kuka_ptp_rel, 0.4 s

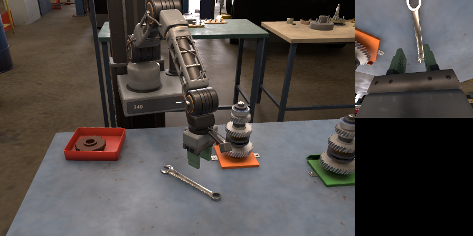R joints -8 49 81 0 50 155, 595 72 97, 0 0 -100, 54 -84 0, 42. Torso joints 531. Base. Camera 1307 -186 636, -85 23 -47, 26 97 0

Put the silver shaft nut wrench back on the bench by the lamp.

PTP_REL {A1 -0.09, A2 -1.21, A3 1.46, A4 0.00, A5 -0.27, A6 0.09}
